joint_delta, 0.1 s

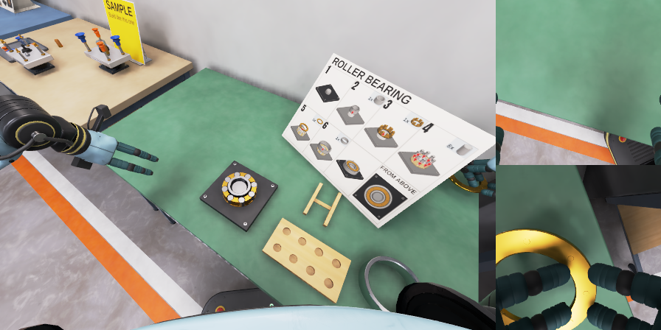R joints 68 87 -82 57 97 -78 122, 351 -690 41, 0 0 -100, -89 -45 0, 12, tips 19 -13 109, 19 15 109, -19 15 109, -19 -14 109. L joints 63 79 -62 122 -102 70 -71, 480 279 130, 39 -17 -91, -41 -91 0, 112, tips 18 76 125, 19 -76 125, -19 -77 124, -19 75 125. Torso joints 707. Base. Camera 127 -8 538, 59 -5 -80, -9 -100 0

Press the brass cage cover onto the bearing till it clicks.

R516621522669491463484488t500506496i500493496m500493496r500508494 L500501500501500499500500t500495503i500506503m500506503r500496502 B500500500
